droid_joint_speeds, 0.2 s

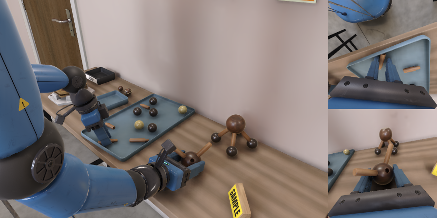R joints -36 -3 48 38 33 153, 459 -36 829, 93 25 -29, 26 -97 0, 58. L joints 4 -26 98 8 -58 -28, 304 207 821, 26 -10 -96, 35 94 0, 22. Torso joints 845. Base. Camera 116 -488 1327, 44 75 -50, 85 -52 -4

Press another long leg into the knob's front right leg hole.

[0.00, 0.00, 0.00, 0.00, 0.00, 0.00, 0.49, 0.00, 0.00, 0.00, 0.00, 0.01, 0.00, 1.00, 0.000, 0.000, 0.000, 0.00]
